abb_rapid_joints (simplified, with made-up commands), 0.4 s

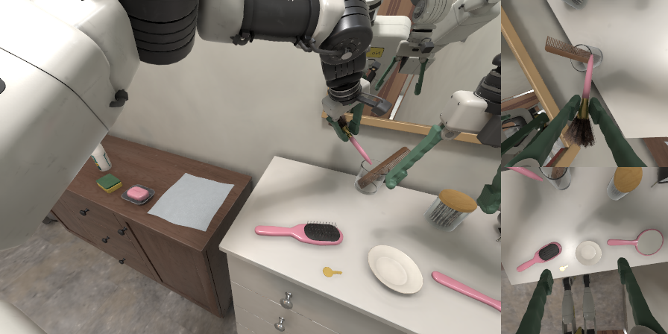R joints 162 16 -116 91 -78 41 160, 570 -158 233, 0 0 -100, 0 -100 0, 124. L joints 149 -1 -124 61 -45 21 31, 801 -8 201, 47 -25 -84, -59 62 -52, 17. Torso joints 431. Camera 205 35 484, 72 32 -61, 41 -91 0
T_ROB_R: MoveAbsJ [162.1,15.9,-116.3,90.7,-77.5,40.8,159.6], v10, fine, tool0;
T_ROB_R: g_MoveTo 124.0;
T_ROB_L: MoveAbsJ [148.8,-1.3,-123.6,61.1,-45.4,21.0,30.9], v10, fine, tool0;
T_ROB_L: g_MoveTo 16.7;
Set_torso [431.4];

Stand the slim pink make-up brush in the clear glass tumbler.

T_ROB_R: MoveAbsJ [162.3,15.8,-116.3,90.5,-77.6,40.9,159.5], v10, fine, tool0;
T_ROB_L: MoveAbsJ [150.1,-1.9,-123.3,66.1,-38.6,9.5,1.4], v150, fine, tool0;
T_ROB_L: g_MoveTo 0.1;
Set_torso [430.2];
